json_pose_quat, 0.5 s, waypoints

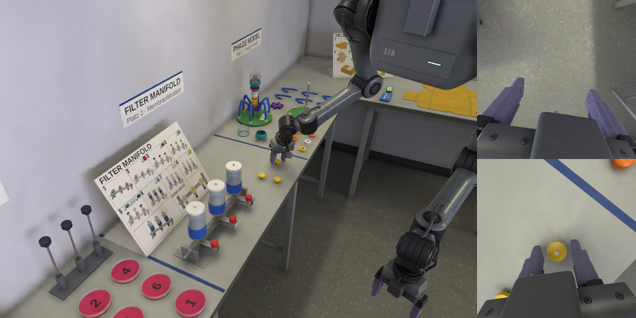R 144 -437 30, -10 -28 -96, -93 36 0, 43. L 438 275 61, 0 0 -100, 0 -100 0, 94. Base. Camera 1116 437 904, -54 -63 -56, -76 65 0
{"right": {"position": [0.144, -0.437, 0.030], "rotation": [0.122, 0.561, -0.814, 0.087], "gripper": 0.043}, "left": {"position": [0.438, 0.275, 0.061], "rotation": [0.000, -1.000, 0.000, 0.000], "gripper": 0.094}, "base": [0.000, 0.000, 0.000]}

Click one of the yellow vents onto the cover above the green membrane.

{"right": {"position": [0.144, -0.437, 0.023], "rotation": [0.122, 0.564, -0.812, 0.087], "gripper": 0.018}}
